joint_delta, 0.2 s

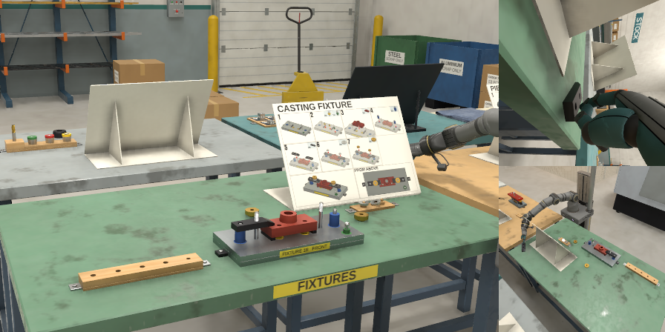R joints 0 70 -18 46 94 40 -139, 763 7 22, 65 -9 -76, 42 87 25, 0, tips 28 65 80, 24 90 103, 4 33 54. Torso joints 524. Base. Camera -791 1320 578, 86 -43 -28, -44 -90 2

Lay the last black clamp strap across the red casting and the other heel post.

R503480510519512486576500t500500500i500501499m500500500 B500500500
